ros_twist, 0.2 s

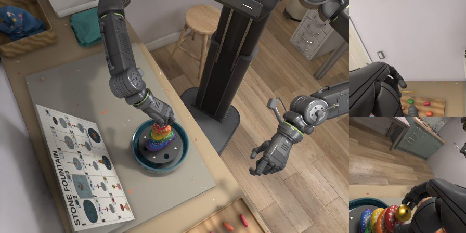R 527 3 271, -2 0 -100, -31 95 0, 32, tips 12 17 105, 20 61 106, 6 61 105, -8 34 55, -17 33 50. L 550 303 379, 40 -34 -85, -91 -25 -33, 20, tips 13 -16 91, 14 -62 91, 5 -37 62, -9 -34 56, -18 -33 50. Base. Camera 884 227 1068, -43 -21 -88, -55 83 7

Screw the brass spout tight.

right_twist: {linear: {x: 0.002, y: 0.005, z: 0.003}, angular: {x: 0.01, y: -0.01, z: 0.65}}
right_gripper: {position: 0.023}
right_thumb: {thumb_x: 0.000, thumb_y: 0.008, thumb_z: -0.001}
right_index: {index_x: -0.002, index_y: -0.016, index_z: 0.000}
right_middle: {middle_x: 0.000, middle_y: -0.012, middle_z: 0.000}
right_ring: {ring_x: 0.000, ring_y: 0.000, ring_z: 0.000}
right_little: {little_x: 0.000, little_y: 0.000, little_z: 0.000}
left_twist: {linear: {x: 0.000, y: 0.005, z: -0.001}, angular: {x: 0.00, y: 0.00, z: 0.00}}
left_gripper: {position: 0.020}
left_thumb: {thumb_x: 0.000, thumb_y: 0.000, thumb_z: 0.000}
left_index: {index_x: 0.000, index_y: 0.000, index_z: 0.000}
left_middle: {middle_x: 0.000, middle_y: 0.000, middle_z: 0.000}
left_ring: {ring_x: 0.000, ring_y: 0.000, ring_z: 0.000}
left_little: {little_x: 0.000, little_y: 0.000, little_z: 0.000}
cmd_vel: {linear: {x: 0.000, y: 0.000}, angular: {z: 0.00}}
